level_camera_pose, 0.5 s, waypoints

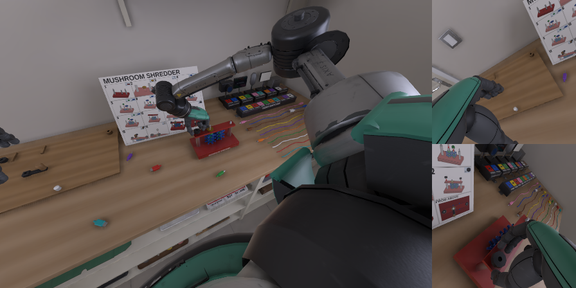R -70 402 446, 0 100 0, 73 0 68, 35, tips 15 21 125, 24 71 125, 6 72 126, -10 41 65, -21 39 59. L -435 248 182, 0 100 0, 60 0 -80, 96, tips 15 12 123, 21 -106 124, 4 -106 125, -13 -107 122, -28 -104 102. Base. Head -37 46. Camera 527, 2 74 68, 100 -2 0
R483600362500600500573500568035t500500500i500500500m500500500r500500500l500500500 L391562295500600500560500420096t500500500i500500500m500500500r500500500l500500500 B500500500 E500500

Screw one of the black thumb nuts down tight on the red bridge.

R483601363500600500478500598036l499501499 B500501500 E500499
